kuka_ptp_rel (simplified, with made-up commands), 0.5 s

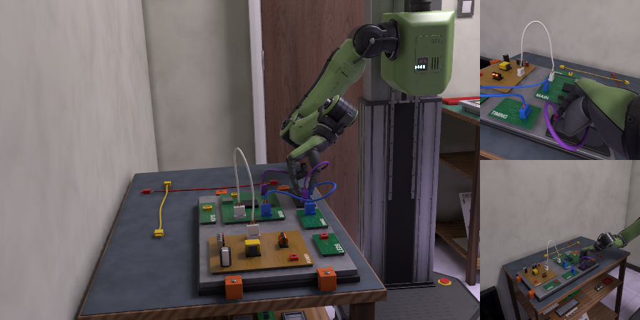R joints 4 40 119 -104 103, 464 -427 847, 40 -3 -91, -1 -100 2, 3, tips 14 34 124, 16 59 126, 6 45 62, -11 43 56. Torso joints 627. Base. Camera 1671 -613 1271, -96 3 -27, 4 100 -5

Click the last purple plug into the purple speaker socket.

PTP_REL {A1 -0.92, A2 0.55, A3 0.26, A4 0.81, A5 -1.24}
GRIP(0.0)
